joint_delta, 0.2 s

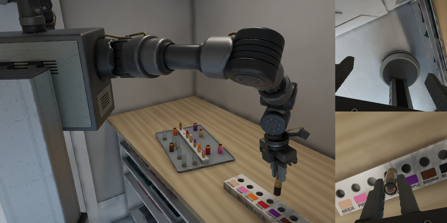R joints 78 128 -115 107 -47 -8 129, 51 -708 140, 8 -15 -98, -89 -45 0, 21. L joints 130 21 -130 85 -71 39 147, 578 257 435, 0 0 -100, 0 -100 0, 110. Torso joints 878. Camera -712 -467 675, 92 12 -38, 11 -99 -5

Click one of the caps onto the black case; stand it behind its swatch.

R509532462424531546458479
